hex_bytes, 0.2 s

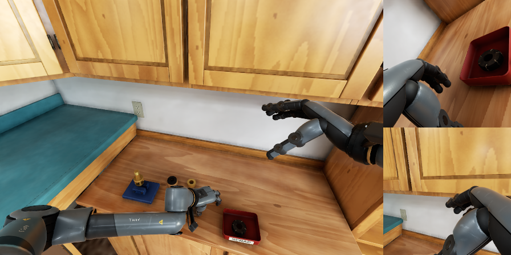R 177 209 304, -65 64 42, 20 -38 90, 96, tips 17 -13 122, 29 106 123, 6 107 125, -18 107 121. L 68 653 387, 10 98 17, -84 17 -51, 66, tips 17 -6 124, 27 -88 125, 6 -88 125, -13 -41 67. Base. Camera 723, 0 55 83, 100 0 0

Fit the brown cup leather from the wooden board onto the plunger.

80080080080080080000080080080080080080080080080080080080061996B7F58B37856EE4EF800800800800800800800800800800800800800800800
